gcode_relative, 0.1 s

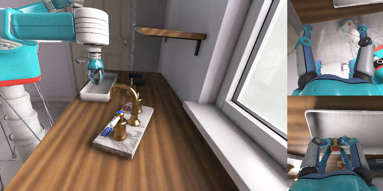R 358 -267 91, 0 0 -100, 99 11 0, 20, tips 0 -16 123, 17 0 123, 0 17 123, -16 0 123. L 413 74 298, 0 0 -100, 0 -100 0, 126, tips 0 73 123, 73 0 123, 0 -73 123, -73 0 123. Base. Camera 46 -966 379, 63 64 -44, 74 -67 9

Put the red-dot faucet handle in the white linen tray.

T1 G91 G1 X-0.1 Y-0.4 Z-16.3 A0.0 B0.0 C0.0 S5.4
